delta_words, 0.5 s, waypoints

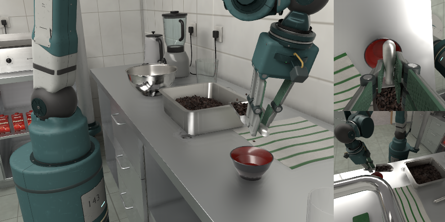R 212 293 699, -18 96 21, -98 -17 -7, 19. Camera 460, -1 34 94, 100 4 0

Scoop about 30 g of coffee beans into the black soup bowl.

R right 9 down 25 near 87 tipnear 9 ccw 1 close 19
